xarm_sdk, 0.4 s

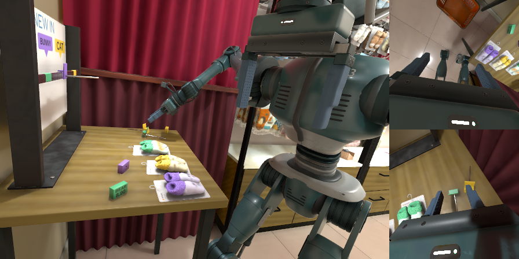R 270 -565 90, 58 -42 -69, -57 -82 2, 54. L 417 81 274, 0 0 -100, 0 -100 0, 110. Base. Camera 688 231 304, -62 -74 -26, -78 61 14
right.set_servo_cartesian([270.4, -565.1, 89.8, 178.3, -46.0, -33.4])
right.set_gripper_position(420)
left.set_servo_cartesian([416.8, 81.3, 274.4, 179.9, 0.0, 0.0])
left.set_gripper_position(850)
base.move(0.0, 0.0, 0.0)

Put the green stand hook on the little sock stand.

right.set_servo_cartesian([275.6, -563.7, 75.0, 179.1, -45.6, -34.0])
left.set_servo_cartesian([416.7, 81.4, 274.4, 180.0, 0.0, 0.0])
base.move(0.1, 0.0, 0.0)
